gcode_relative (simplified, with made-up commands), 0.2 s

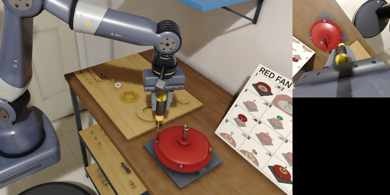R 443 -281 214, 0 1 -100, -89 46 0, 31. Base. Camera 52 -738 715, 46 63 -62, 82 -57 3

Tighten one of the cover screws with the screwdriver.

G91 G1 X-1.3 Y1.5 Z-0.1 A-0.2 B0.0 C-24.5 S21.8
